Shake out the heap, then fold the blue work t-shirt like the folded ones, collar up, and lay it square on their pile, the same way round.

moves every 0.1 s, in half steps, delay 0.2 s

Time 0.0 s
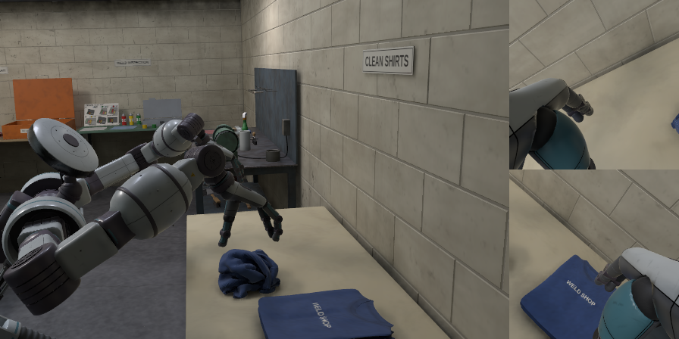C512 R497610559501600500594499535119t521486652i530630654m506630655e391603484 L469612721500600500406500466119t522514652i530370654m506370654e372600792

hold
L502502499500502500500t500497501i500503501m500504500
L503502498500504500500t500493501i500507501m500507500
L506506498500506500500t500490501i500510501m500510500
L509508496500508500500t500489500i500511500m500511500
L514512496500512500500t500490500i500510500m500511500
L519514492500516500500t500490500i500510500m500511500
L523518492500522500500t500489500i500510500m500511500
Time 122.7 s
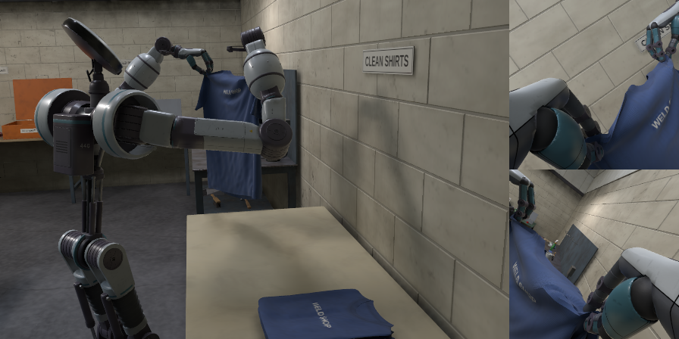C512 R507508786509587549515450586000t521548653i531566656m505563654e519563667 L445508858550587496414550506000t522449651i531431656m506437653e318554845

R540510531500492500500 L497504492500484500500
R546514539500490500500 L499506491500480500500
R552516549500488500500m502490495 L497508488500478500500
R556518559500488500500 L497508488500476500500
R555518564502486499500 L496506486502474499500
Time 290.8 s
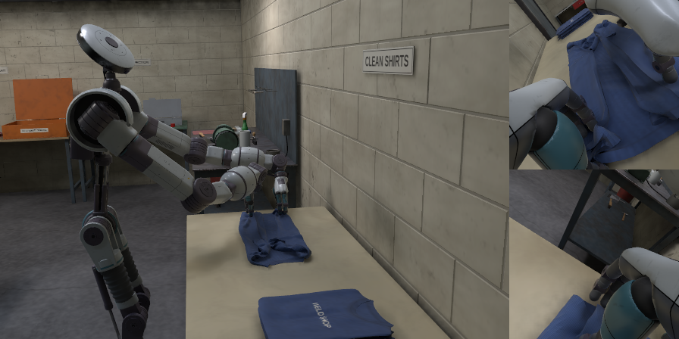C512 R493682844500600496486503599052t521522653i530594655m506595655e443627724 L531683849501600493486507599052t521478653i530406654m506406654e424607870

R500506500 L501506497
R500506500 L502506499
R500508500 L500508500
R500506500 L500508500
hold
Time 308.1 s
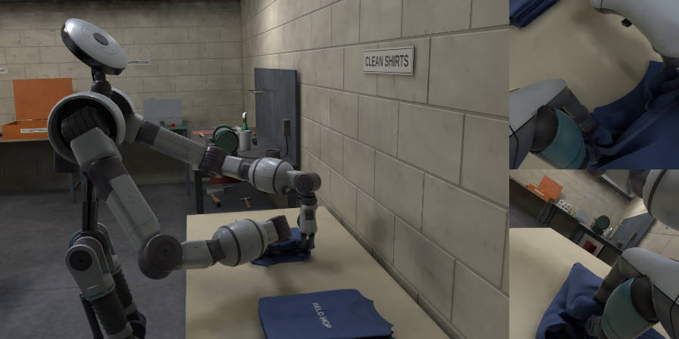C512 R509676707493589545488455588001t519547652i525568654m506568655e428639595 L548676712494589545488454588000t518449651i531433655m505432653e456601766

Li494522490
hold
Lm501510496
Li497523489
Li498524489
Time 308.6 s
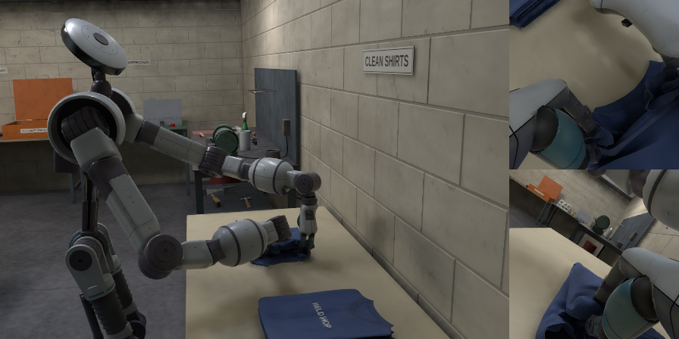C512 R509676707493589545487455588001t519547652i525568654m506568655e428639595 L548676712494589545488454588000t518449651i531433655m506433653e456601766

Rt506530488i504479491m500490495 Lt507472488i497521490m501509496
Rt504516494i504489495m500497497 Lt505486495i496509495m500501498
Rt502499500i503504499m500506499 Lt504505500i499495498m500492500
Rt500491501i498510500m500509500 Lt504512502i499489500m500489501
Rt500490501i499511500m500509500 Lt504515502i499489500m500489502
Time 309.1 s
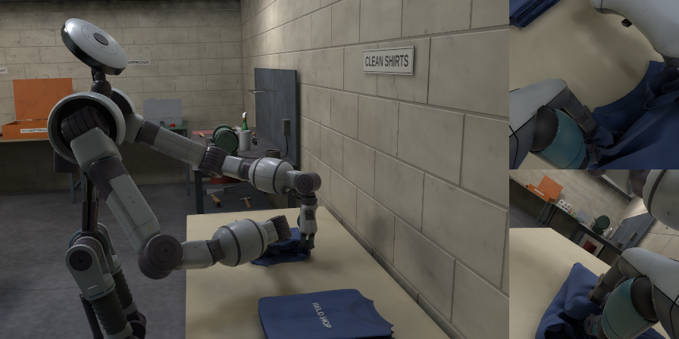C512 R509676707493589545488455588003t521547652i531569654m506571654e428639595 L548676713494589545488454588000t518450651i530431655m506431653e456601766

Rt500490501i499509501 Lt502512502i499491501m500494501
Rt500496500i500503500m500502500 Lt500504500i500497500m500498500
Rt501500500i500499500 Li500501500m500501500
Rt500498500i500502500m500503500 Lt500501500i500499500m500498500
Rt500494500i500506500m500506500 Lt500505500i500495500m500494500
Rt500492500i500508500m500508500 Lt500508500i500492500m500492500
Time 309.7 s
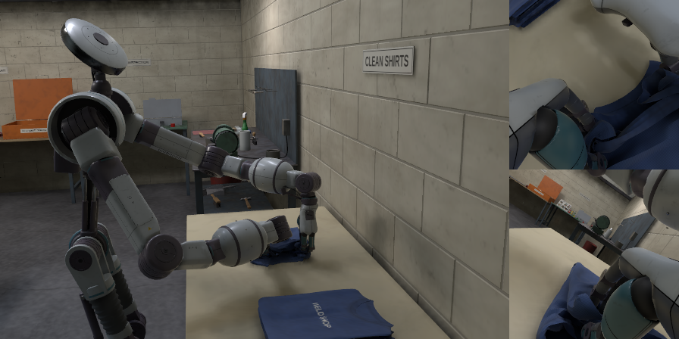C512 R509676707493589545488455588022t521537653i530579654m506579654e428639595 L548676713494589545488454588022t521463653i530421655m506421655e456601766

hold
hold
hold
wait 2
R501494497t500496500i500503500m500503500 L501494497t500503500i500497500m500497500
R500484493i500504500m500504500 L502486492t500504500i500496500m500495500
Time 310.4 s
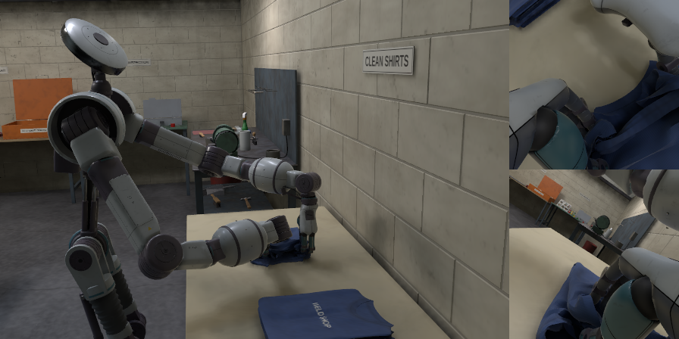C512 R509676707493589545488455588038t521529653i530587654m506587654e428639595 L548676713494589545488454588038t521471653i530413655m506413655e456601766

R502468484 L502472484m500496500
R503456479 L503460479t500501500i500499500m500499500
R504448481497502499500t500496500i500504500m500504500 L502452482498498501500t500503500i500497500m500497500
R501444487493504500500t500493500i500507500m500507500 L503448486496498501500t500507500i500494500m500494500
R499446496486504500500t500493500e523468473 L499448496490494499500t500508500i500493500m500493500
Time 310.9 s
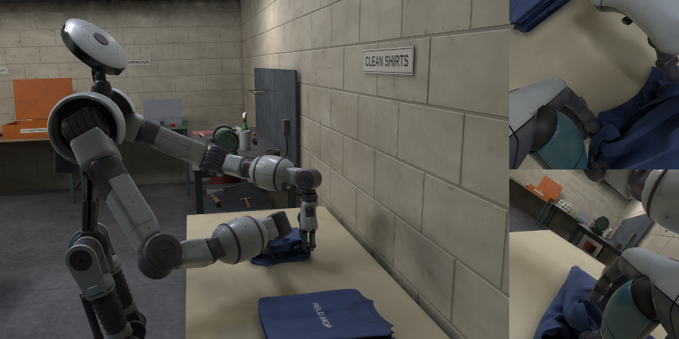C512 R509669704494589545488455588046t521525653i530591654m505591654e429636591 L548670709494589545488455588045t521474653i530409655m506409655e458598766

R499446503480504499500 L501446502483490497500
R502446506476504497500 L501448509481488496500
R499450510474506498500 L500452507481488496500
R498454508474506498500 L498454508481488496500
R498454508476506499500 L500454507481488496500e486502543
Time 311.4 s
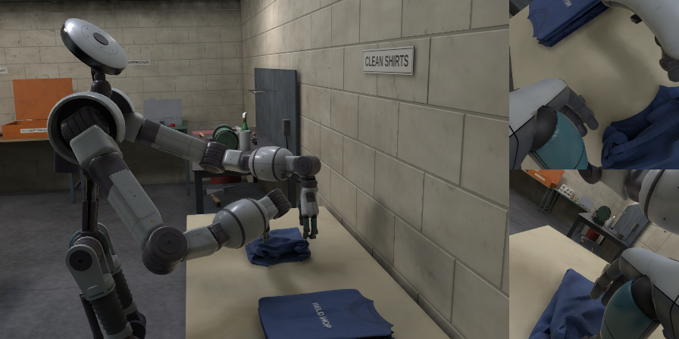C512 R509656703497595531491469595059t521518653i530598654m505598654e437628587 L548657708493594534481465592060t521482653i530402655m506402655e456598774

R498462508477504498500 L501460509481490496500
R499470510480502499500 L500466507483492497500
R501480509487502499500 L499478506489494498500
R499486506493502500500 L499486503493496500500
L501494502
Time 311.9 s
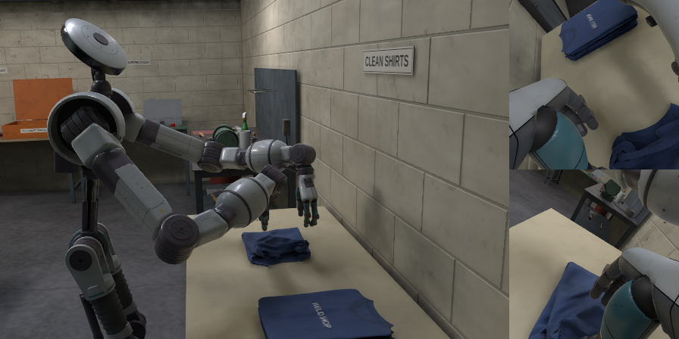C512 R509646704499599511495489599060t521518653i530598654m505598654e445621588 L548646709495598518471481594060t521482653i530402655m506402655e452599783

hold
hold
hold
R501500502
B500498503
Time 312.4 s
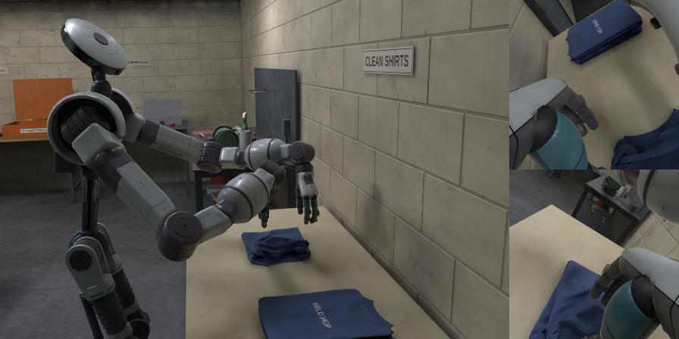C512 R509646704499600510495490599060t521518653i530598654m505598654e446620588 L548646710494598516470483594060t521482653i530402655m506402655e452599783

B499495512
B498490526
B497485541
B496480553
B495475564
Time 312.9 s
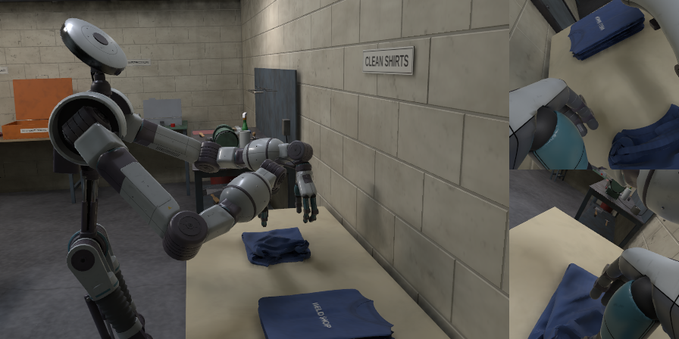C512 R508646710499600510489490599060t521518653i530598654m505598654e452620591 L547646718493598516464482592060t521482653i530402655m506402655e446599785

B495472572
R501500497499500498500 B495470577
B495470580
R500500500 B495469580
L500500500500498500500 B495470578
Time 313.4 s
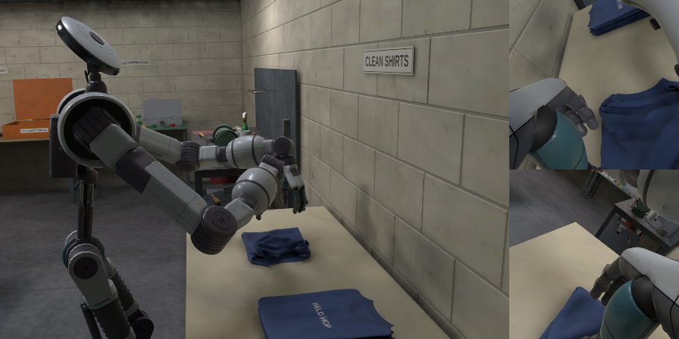C512 R497646735497600508462491592060t521518653i530598654m505598654e474620603 L532645753489598513440483578060t521482653i530402655m506402655e420599790

L500500500 B495472572
B495476564
B496480554
B497485542
B498490528
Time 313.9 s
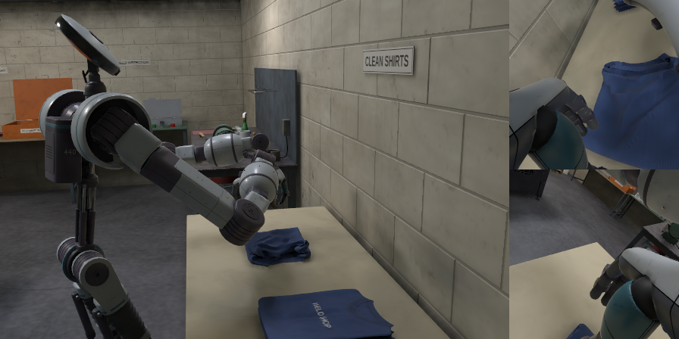C512 R483645752495600507442491581060t521518653i530598654m505598654e492620620 L513645778486599510423483562060t521482653i530402655m506402655e394599788

B499495513
hold
hold
hold
hold
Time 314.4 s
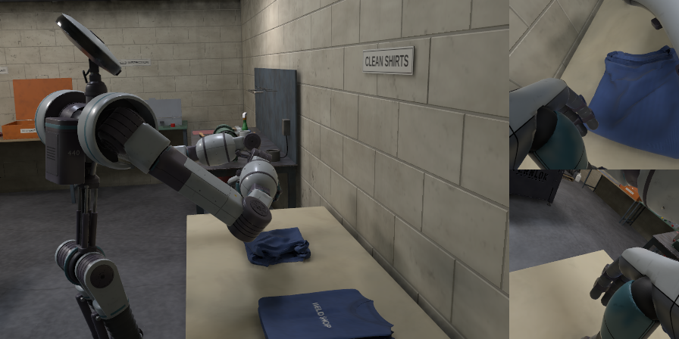C512 R481645755495600507439491579060t521518653i530598654m505598654e496620624 L510645782486598510421483559060t521482653i530402655m506402655e389599787

R502500499t500504500i500498500m500497500 L498500504500498500500t500495500i500503500m500503500
R506498498t500502500i500500501m501500500 L494498506500496500500i500502500m500501500
R509498496499502498500t501511500i500495500m500497500 L492498510500494500500t501485499i500509499m500505499
R512498497t500501500i500499500m500499500 L491498511500492500500t500498500i500502500m500503500
R516498494497504499500i500499500m500499500 L487498513500490500500t501494499i500505499m500504499
R517498493t500510498i500492499m500495499 L483498518500488500500t500505500i500498500m500501500
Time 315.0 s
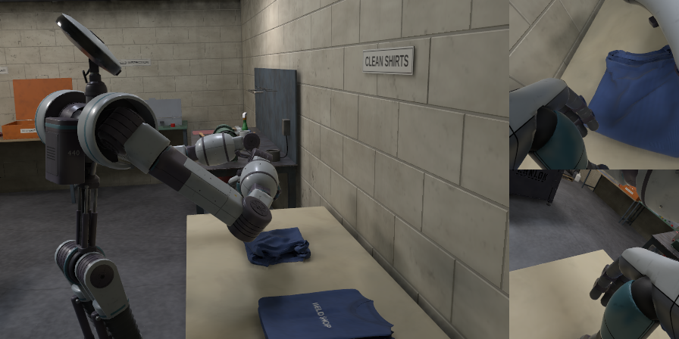C512 R482645754496600507440492579050t522525653i530594654m506596654e496620624 L509645784485598509419483556045t522472653i530409654m506406654e387599788

R522496493497504499500t500499500i500499500m500499500 L481498522500484500500
R524496493499504498500t500503500i500497500m500498500 L479496523499482498500t500505501i500498501
R531494492498506497500t500494501i500503500 L477496527501480497500
R532496491496506498500i500501500 L474496529502476499500
R537496490496508498500 L471496529500474500500
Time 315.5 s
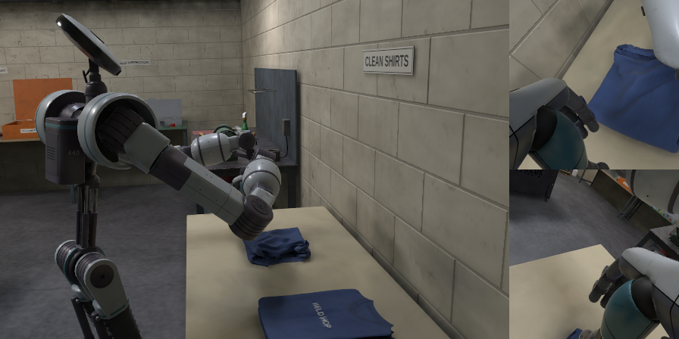C512 R487645753496600505442493581046t521526653i530592654m506593654e497618622 L504645788485599507413483546050t522477653i530407655m506407654e380601791

R538498489496508498500 L470496530500472500500
R541498489496508498500 L468498531500468500500
R540496492496508498500 L470498530500466500500
R542498494493508497500 L470498527499466498500
R542498494493508497500 L472498526501468497500
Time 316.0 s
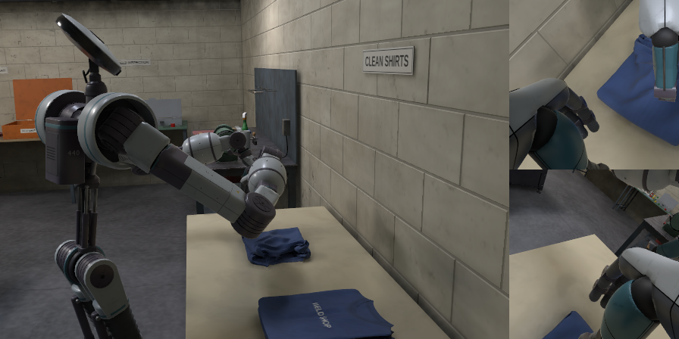C512 R497644750498600502448497585050t521523653i530593654m506593654e499615620 L497644796484599504404483523051t522478653i530407655m506407654e370603795

R541498497496508498500 L472498523502468499500
R539498498496510498500 L474498519500466500500
R538500499495510496500 L478500514500466500500
R539500501495508496500 L480498513502466499500
R538500503495508496500 L483500511502466499500e479504504
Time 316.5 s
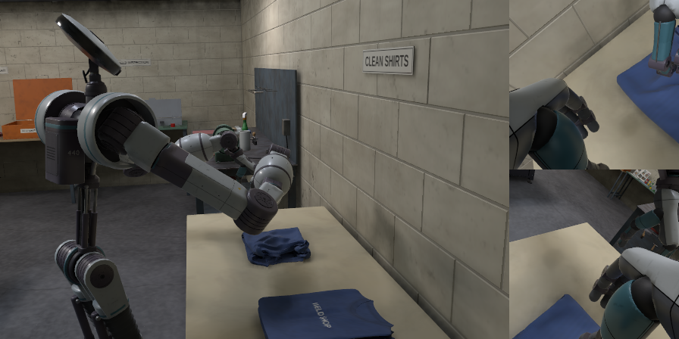C512 R507643749500600498455502589050t521523653i530593654m506593654e501612621 L490643801485599499401485493051t522478653i530407655m506407654e361606797

R535500506495508496500 L484500508500466500500
R533500507495510496500 L486500507500468500500
R532500508496510498500t500502500i500499500m500499500 L488500503500468500500t500497500i500503500m500501500
R533500509496508498500t500505500i500496500m500495500 L491500501500466500500t500494500i500506500m500504500
R532500512496508498500 L493502497500466500500
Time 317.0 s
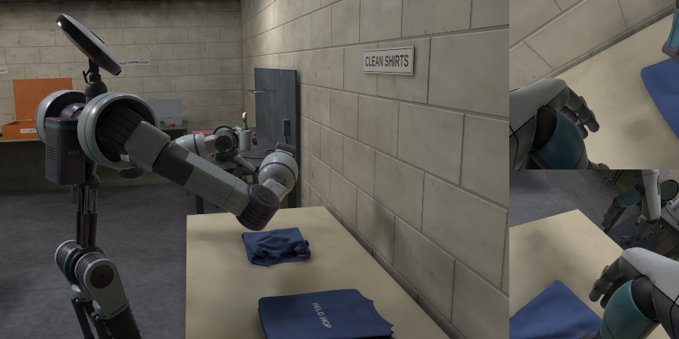C512 R517643750502600493462507592050t521523653i530593654m506593654e503610624 L486643804487599495408486465050t522478653i530407655m506407654e356607797

R531502513496508498500t500504500i500496500m500496500 L496504493498466501500m500504500
R529504514496508498500t500503500m500499500 L496506491498466501500t500497499i500503499m500501500
R530506516496506498500t501512498i500493499m500497499 L498504489499464503500t500491498i500507498m500502499
R528506517496506498500t500499500i500501500m500500501 L498508487499464503500t500501500i501500500m500499500
R527510518496506498500t500507499i500495500m500497500 L502510482498466504500t500497500i500502500m500501500
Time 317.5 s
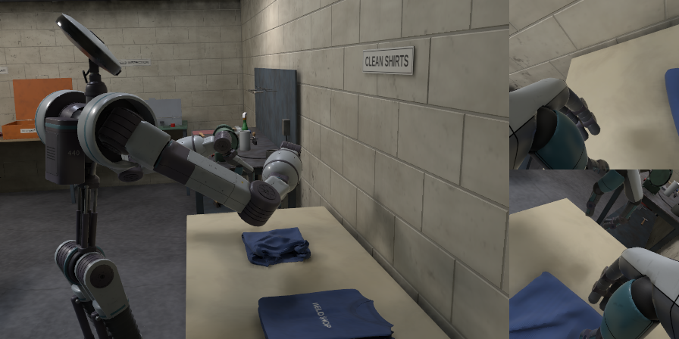C512 R525644753503599490468511594039t522529653i530588654m506588654e504608630 L485644802489599489422485439038t522471653i530414654m506411654e358611794

R528512520496506498500t499494501i500502501m500501501 L502514477498466504500t500504501i500496501m500501501
R526514521496506498500 L505512475499466503500
R523516523496508498500m500501500 L506516469498466501500e524514479
R521516524496508498500t500498500 L507516467498466501500
R524514525496508498500 L507516464499464503500
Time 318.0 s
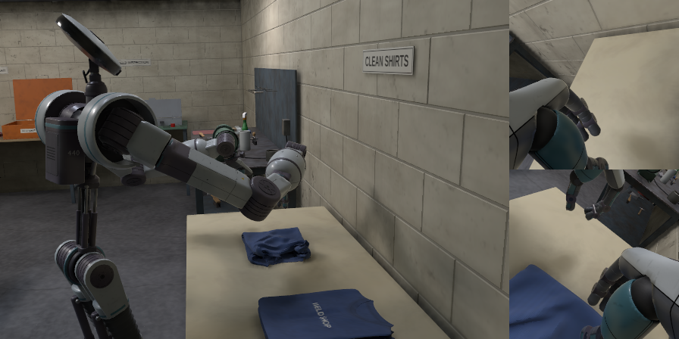C512 R531647758503599486473515595037t521530653i530586655m506587655e504606638 L485646797492598484445482418037t522470653i530414654m506413654e363615789

R522518529496506498500 L509520460498464504500
R522522529496506498500 L512522456498466504500
R520520530498506497500 L513522458498468504500
R519520528498506497500 L513520458499468503500
R513518527496506498500 L513520458498470501500
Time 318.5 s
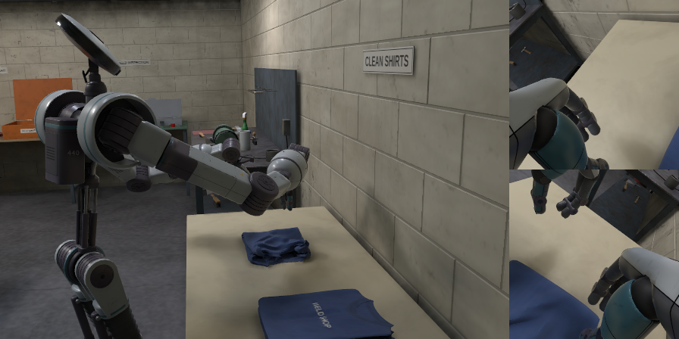C512 R537651764503598482480518596038t521529653i530587655m506587654e502604647 L487651787496598480473480406037t522471653i530413655m506413654e371621781

R512518526 L511518459498474501500
R511514524499504498500 L510516464499478503500
R509514521499504498500 L511514466499480503500e528508477
R508512519499504498500 L511512469498484501500e522502486
R506512516499504498500 L509510474498486501500e519496492
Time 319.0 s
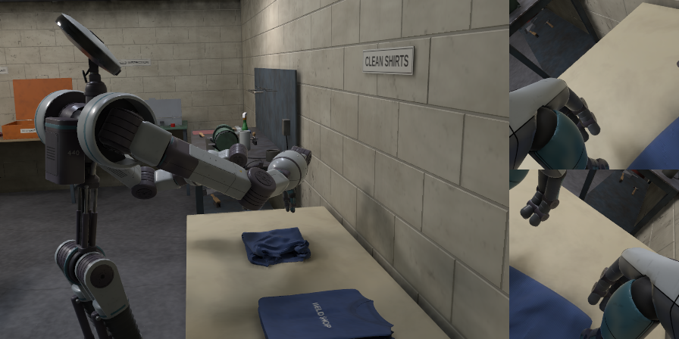C512 R540655771503598479484521596038t521529653i530587655m506587654e501603656 L491655777500598478497478402038t522471653i530413655m506413654e379625772

R506506513 L507506481500488500500e515492497
R502504511499502498500 L506506484500490500500e513490501
R501506509 L504506485498492501500e509490503
R503504508 L502504489e509490506
L501500494500498500500e503492505
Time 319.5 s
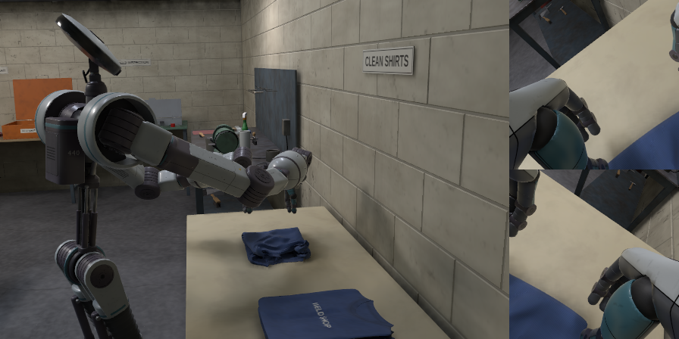C512 R542658774503597478487522597038t521529653i530587655m506587654e499602660 L493658772502597478508478403038t522471653i530413655m506413654e382624772

Le502496503
R499502498 L500500500
hold
hold
hold
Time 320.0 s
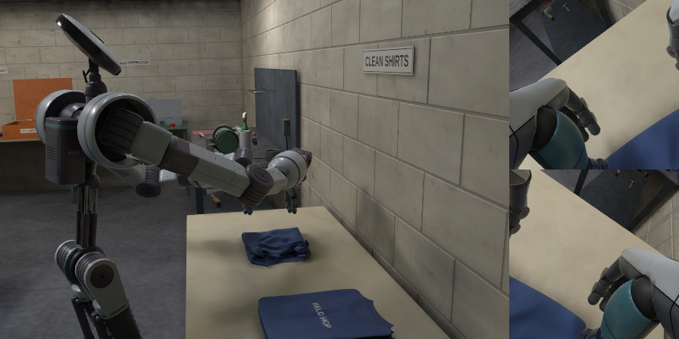C512 R542658775503597478487522597038t521529653i530587655m506587654e499602661 L493658770502597478509477403038t522471653i530413655m506413654e383623773

R501508502 L500508500
R498520501 L499520498501498502500
R497538502 L497538495
R498550501503500501500 L496550493503498501500
R498556501 L494558492503498501500
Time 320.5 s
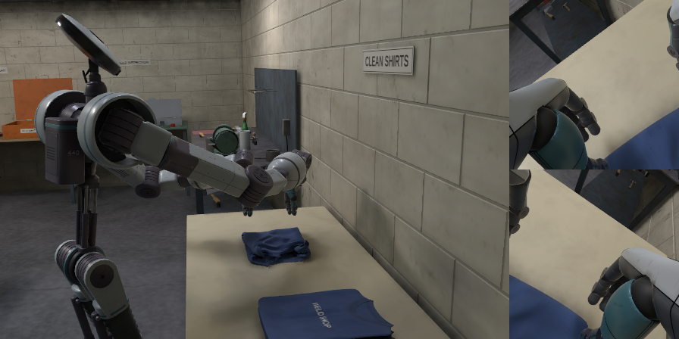C512 R542662775503597478487522597038t521529653i530587655m506587654e498603661 L493662770502598478510478403038t522471653i530413655m506413654e382624771

R497558502503500501500 L494558492503496501500
R497554502 L496556493e491516489
R498552501504502499500 L494556494503498501500e489514491
R498544501 L495544496503498501500e492512491
R498532501 L497528495502498499500e494510492
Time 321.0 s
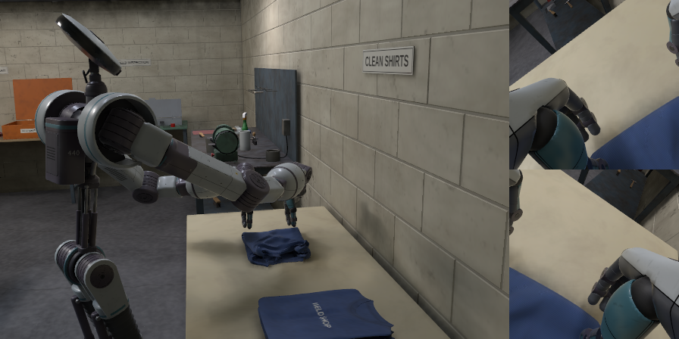C512 R541677776502598481487520597038t521529653i530587655m506587654e495608663 L491678768501598480513480403038t522471653i530413655m506413654e380629768

L499512498
hold
L500502500
hold
R500502500
